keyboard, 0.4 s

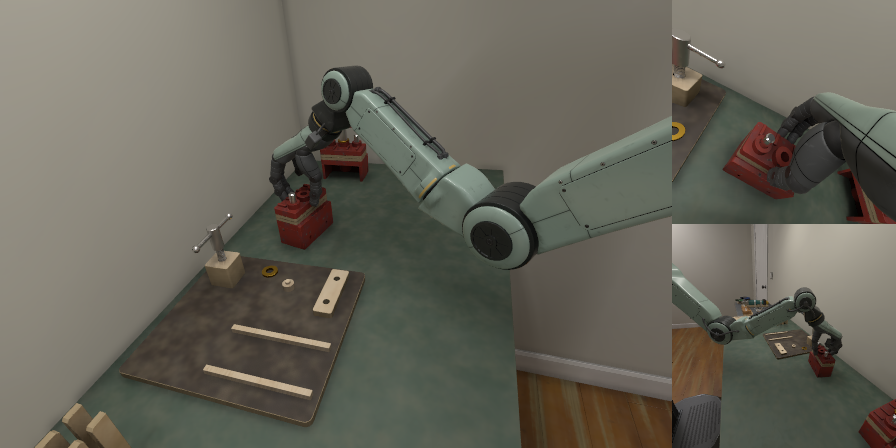R -113 384 719, -1 100 3, -85 -2 53, 51, tips 18 22 149, 31 93 150, 9 93 150, -13 52 67. Base. Camera 1302, -5 54 84, 100 9 0

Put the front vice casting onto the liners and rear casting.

> f1 z2 thumb -4 -39 11 index 2 21 4 middle 2 21 6
